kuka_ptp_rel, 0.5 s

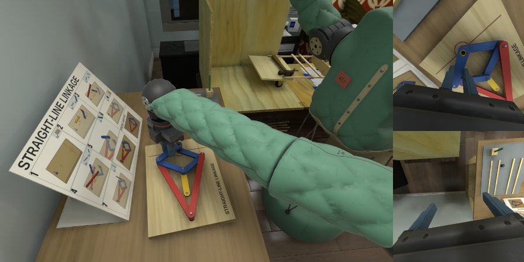R joints -18 126 26 100 124 -88 23, 685 -511 321, 0 0 -100, 0 100 0, 110. L joints 104 27 -104 92 -78 82 -87, 828 27 62, 1 0 -100, -50 86 0, 20. Torso joints 476. Camera 845 466 576, -17 -69 -71, -97 26 -1

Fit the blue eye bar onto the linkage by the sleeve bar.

L: PTP_REL {A1 -0.55, A2 -0.02, A3 0.16, A4 -0.50, A5 0.56, A6 -0.01, A7 -0.54}
L: GRIP(0.0)
